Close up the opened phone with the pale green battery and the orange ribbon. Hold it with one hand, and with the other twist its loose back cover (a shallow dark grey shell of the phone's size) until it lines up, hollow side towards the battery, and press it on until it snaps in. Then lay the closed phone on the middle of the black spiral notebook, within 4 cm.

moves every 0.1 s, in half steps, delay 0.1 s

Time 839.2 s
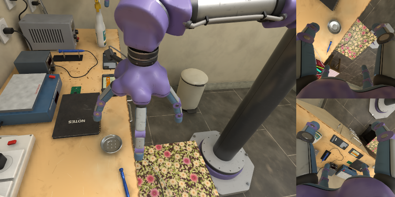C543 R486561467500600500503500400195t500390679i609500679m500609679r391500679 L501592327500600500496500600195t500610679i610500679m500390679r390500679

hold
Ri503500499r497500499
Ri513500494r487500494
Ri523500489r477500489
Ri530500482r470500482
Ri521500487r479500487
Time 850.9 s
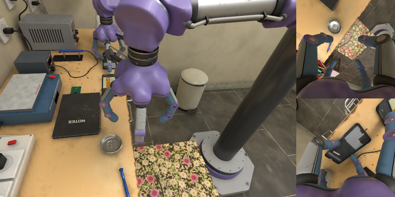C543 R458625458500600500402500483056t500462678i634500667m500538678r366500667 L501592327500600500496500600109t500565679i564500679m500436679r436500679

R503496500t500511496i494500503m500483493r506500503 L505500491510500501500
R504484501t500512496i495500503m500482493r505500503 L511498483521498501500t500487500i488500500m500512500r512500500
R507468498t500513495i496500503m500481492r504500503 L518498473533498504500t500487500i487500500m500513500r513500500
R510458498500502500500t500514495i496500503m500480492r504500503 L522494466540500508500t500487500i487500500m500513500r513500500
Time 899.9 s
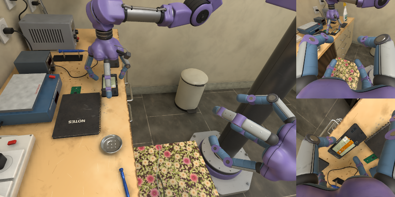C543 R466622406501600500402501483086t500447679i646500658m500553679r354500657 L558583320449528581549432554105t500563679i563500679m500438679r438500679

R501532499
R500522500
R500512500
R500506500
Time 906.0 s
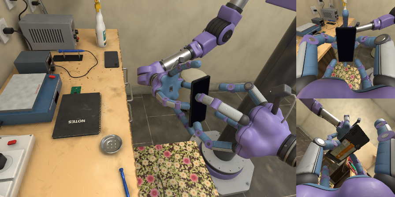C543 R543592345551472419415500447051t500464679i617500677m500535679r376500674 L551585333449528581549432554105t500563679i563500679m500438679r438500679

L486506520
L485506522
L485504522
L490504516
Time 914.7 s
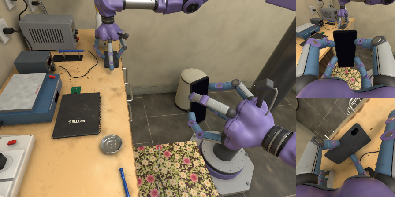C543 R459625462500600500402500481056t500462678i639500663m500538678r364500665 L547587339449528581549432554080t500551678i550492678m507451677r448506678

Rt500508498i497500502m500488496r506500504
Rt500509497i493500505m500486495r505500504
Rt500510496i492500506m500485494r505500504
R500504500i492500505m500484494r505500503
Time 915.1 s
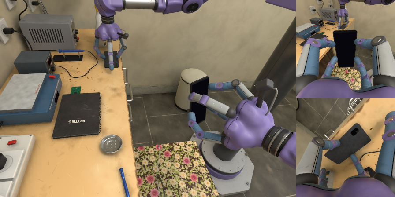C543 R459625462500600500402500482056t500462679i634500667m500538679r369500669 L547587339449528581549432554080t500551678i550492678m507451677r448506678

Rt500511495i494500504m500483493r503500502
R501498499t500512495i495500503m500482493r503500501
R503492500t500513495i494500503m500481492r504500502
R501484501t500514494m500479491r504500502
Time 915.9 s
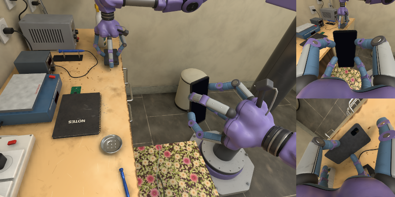C543 R460621462500600499402500481056t500462678i619500675m500538679r380500675 L547587339449528581549432554080t500551678i550492678m507451677r448506678

Ri497500501r503500501
hold
R500498500
R503492500
R507482498
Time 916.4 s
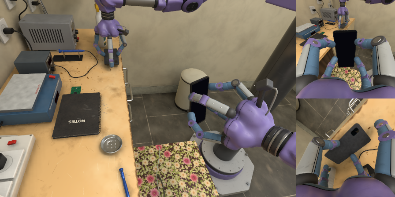C543 R460621462500600500402500482056t500462678i616500676m500538679r384500676 L547587339449528581549432554080t500551678i550492678m507451677r448506678

R520470491494498497500
R534460482489498495500i499500501r501500501
R546454469479496491500
R554452455469496487500
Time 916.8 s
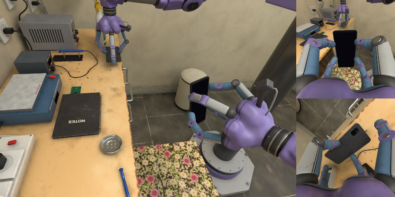C543 R465614459502600494402501481056t500462678i616500677m500538679r384500677 L547587339449528581549432554080t500551678i550492678m507451677r448506678

R565454441461494482500
R573456429456492480500
R575458422451492478500
R575462419450494477500
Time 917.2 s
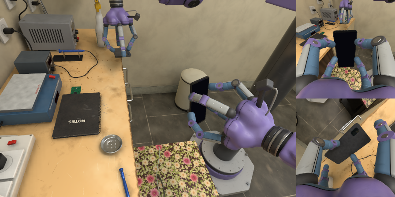C543 R479604445513594468403505475056t500462678i615500677m500538679r385500677 L547587339449528581549432554080t500551678i550492678m507451677r448506678

R573468415450494477500
R572472411450492477500
R570478409450492477500
R569482408451494478500
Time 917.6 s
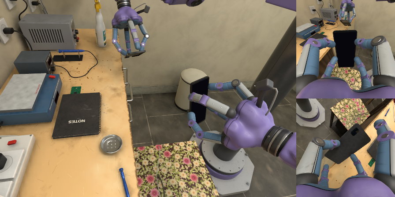C543 R495597426528574440406510468056t500462678i615500677m500538679r385500677 L547587339449528581549432554080t500551678i550492678m507451677r448506678

R566486408453494480500
R563492408454494481500
R562496404454494481500
R562500401454494478500
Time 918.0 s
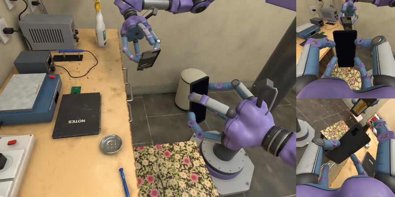C543 R509593406540547421409511460056t500462678i615500677m500538679r385500677 L547587339449528581549432554080t500551678i550492678m507451677r448506678

R560504397456494480500
R560508397456494483500
R559510395456494483500
R556514393457494481500
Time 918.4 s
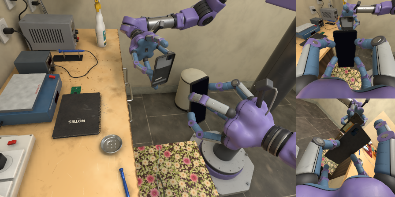C543 R522593384548513413412509453056t500462678i615500677m500538679r385500677 L547587339449528581549432555080t500551678i550492678m507451677r448506678

R554518394460494484500
R553516398463494484500
R548510410471496486500
R541504423479498491500
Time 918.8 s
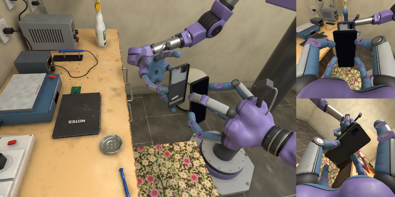C543 R534595360551479417416505447056t500462678i615500677m500538679r385500677 L547587339449528581549432555080t500551678i550492678m507451677r448506678

R534498441487498496500
R526494456494500497500
R516494471
R511496483
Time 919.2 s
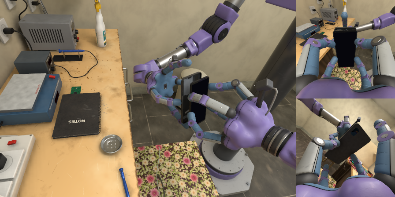C543 R540594350551472419416503446056t500462678i615500677m500538679r385500677 L547587339449528581549432554080t500551678i550492678m507451677r448506678

hold
hold
hold
R503500497
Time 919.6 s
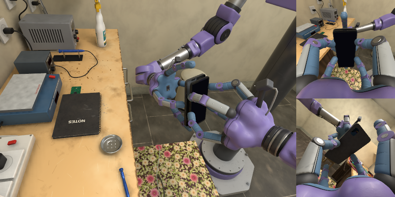C543 R540594349551472419416503446056t500462678i615500677m500538679r385500677 L547587339449528581549432554080t500551678i550492678m507451677r448506678

R506498494
R505498491497500500500
R505496491
R507496490
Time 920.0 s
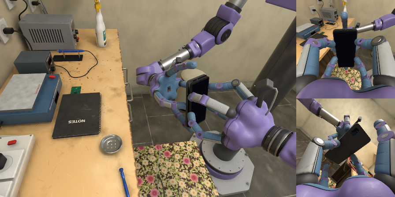C543 R542593347551471419416503446056t500462678i615500677m500538679r385500677 L547587339449528581549432554080t500551678i550492678m507451677r448506678

R505498491
R504498493
R503498494
hold
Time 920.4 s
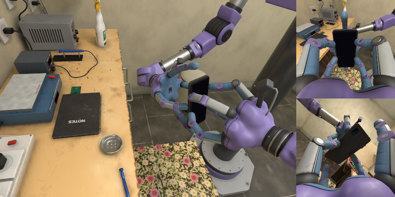C543 R542593346551472419416503446056t500462678i615500677m500538679r385500677 L547587339449528581549432554080t500551678i550492678m507451677r448506678

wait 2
Lt500494498i492504498m496507498r510496497
Lt500501499i500504499m496499500r502496499
Lt500508500i509504501m496490501r493496500
Lt500510501i512504501m496487501r490496501
R501498499 Lt500510501i512505501m495487501r490495501
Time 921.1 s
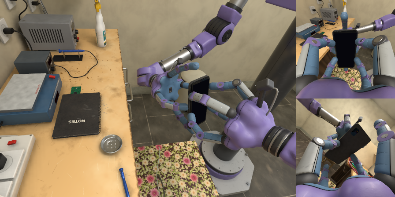C543 R542593346551472419416503446056t500462678i615500677m500538679r385500677 L547587339449528581549432555094t500558678i555495678m503445678r444503678

Lt500504501i510506501m496490501r492495501
Li503504501m498497501r493496501
Li500501500m500501500
L501500499i498500500
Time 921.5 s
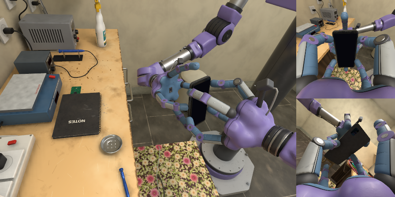C543 R543593346551472419416503446056t500462678i615500677m500538679r385500677 L547587339449528581549432554106t500562679i563500679m500437679r437499679

L503500497
L504498493r501501500
R499500501 L505496491r503501500
L504496493r503501500
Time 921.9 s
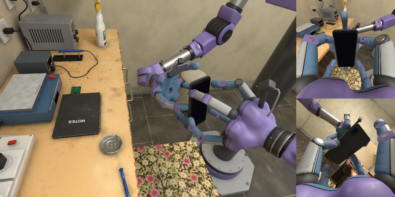C543 R543593346551472419416503446056t500462678i615500677m500538679r385500677 L548586337449528581549432555105t500562679i562500679m500438679r436499679

hold
hold
Lt500493500i494500500m500506500r506501500
Lt500487500i488500500m500512500r513501500
Lt500487500i488500500m500512500r513500500
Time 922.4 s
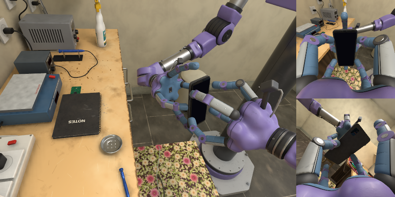C543 R542593346551472419416503446056t500462678i615500677m500538679r385500677 L548586337449528581549432554092t500555679i557500679m500443679r443500679

Lt500489499i488500500m500512500r513500499
Li495500500m500505500r506500499
Lt500496500i495500500m500505500r505500500
Lt500498500i497500499m500503499r503500499
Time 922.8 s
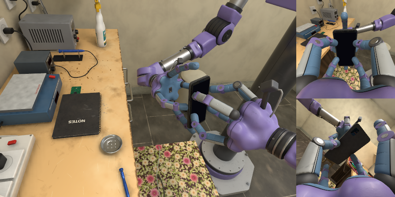C543 R542593346551472419416503446056t500462678i615500677m500538679r385500677 L548586337449528581549432554070t500544679i546500679m500454679r455500679

Lt500495499i492500498m500508498r508500498
Lt500498499i497500499m500502499r503500499
L500502503t500501500i501500501m500500501r499500501
L497502506t500503501
R501498499 L495502509i502500501
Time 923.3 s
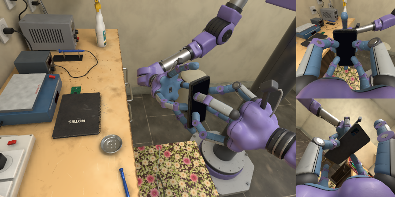C543 R542593346551472419416503446056t500462678i615500677m500538679r385500677 L548587337449528581549432554066t500542678i543500678m500457678r458500678

R504498496 L493502510
R505496491 L493504510
R510494487 L493504513
R511494483 L490506516
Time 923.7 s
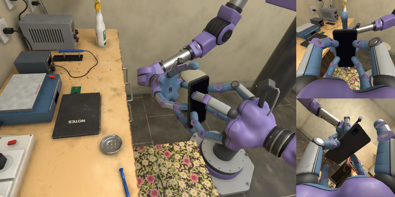C543 R542593346551472419416503446056t500462678i615500677m500538679r385500677 L547587338449528581549432555067t500544679i543500679m500457678r457500678

R514492480 L488506519m500499501
R515490476 L485506522
R518488473 L485506524i502499501r499499501
R519486471 L486508526
